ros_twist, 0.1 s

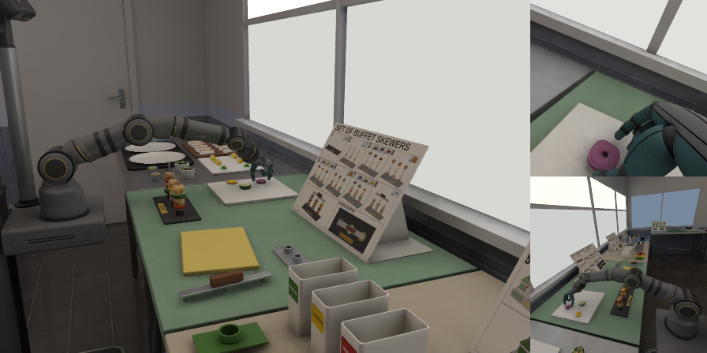R 726 36 34, 4 42 -91, 100 -9 0, 29, tips 13 11 105, 13 68 106, 6 37 62. Base. Camera 193 -1538 473, 32 91 -25, 94 -33 -1

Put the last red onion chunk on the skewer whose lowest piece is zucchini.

twist: {linear: {x: -0.003, y: 0.005, z: -0.010}, angular: {x: 0.00, y: 0.00, z: 0.00}}
gripper: {position: 0.021}
thumb: {thumb_x: 0.000, thumb_y: 0.030, thumb_z: 0.000}
index: {index_x: 0.000, index_y: -0.060, index_z: 0.000}
middle: {middle_x: 0.000, middle_y: 0.000, middle_z: 0.000}
cmd_vel: {linear: {x: 0.000, y: 0.000}, angular: {z: 0.00}}
